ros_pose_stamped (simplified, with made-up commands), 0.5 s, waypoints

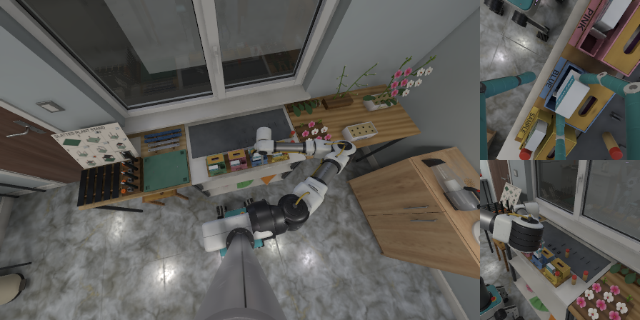R 417 -234 894, -2 1 -100, 100 -1 -2, 76, tips 0 -50 199, 36 20 200, -36 21 200. Base. Camera 36 -22 1929, 35 -8 -93, -22 -97 0
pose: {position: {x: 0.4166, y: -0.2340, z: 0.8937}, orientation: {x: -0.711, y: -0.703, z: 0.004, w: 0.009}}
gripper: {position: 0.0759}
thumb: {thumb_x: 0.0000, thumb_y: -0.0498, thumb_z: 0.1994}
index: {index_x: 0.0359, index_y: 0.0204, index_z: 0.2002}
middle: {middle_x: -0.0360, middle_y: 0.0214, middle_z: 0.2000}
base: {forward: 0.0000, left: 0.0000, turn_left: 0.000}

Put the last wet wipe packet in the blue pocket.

pose: {position: {x: 0.4160, y: -0.2330, z: 0.8732}, orientation: {x: -0.714, y: -0.700, z: 0.007, w: 0.008}}
gripper: {position: 0.0605}
thumb: {thumb_x: 0.0000, thumb_y: -0.0500, thumb_z: 0.1994}
index: {index_x: 0.0267, index_y: 0.0190, index_z: 0.1990}
middle: {middle_x: -0.0267, middle_y: 0.0200, middle_z: 0.1989}
base: {forward: 0.0000, left: -0.0001, turn_left: 0.000}
